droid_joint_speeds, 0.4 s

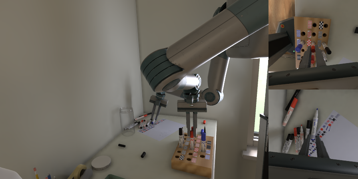R joints 5 -4 35 100 0 -85 70, 485 -448 48, 29 -8 -95, -92 26 -30, 21. L joints 63 8 -118 118 51 -78 -158, 303 -20 133, 0 0 -100, 99 -15 0, 15. Torso joints 921. Base. Camera 476 742 530, 12 -97 -21, -99 -11 -8

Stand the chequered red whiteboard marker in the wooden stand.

[0.03, 0.02, 0.01, -0.18, 0.00, 0.15, 0.00, 0.83, 0.00, 0.00, 0.00, 0.00, 0.00, 0.00, 0.00, 0.93, 0.000, 0.000, 0.000, 0.000]
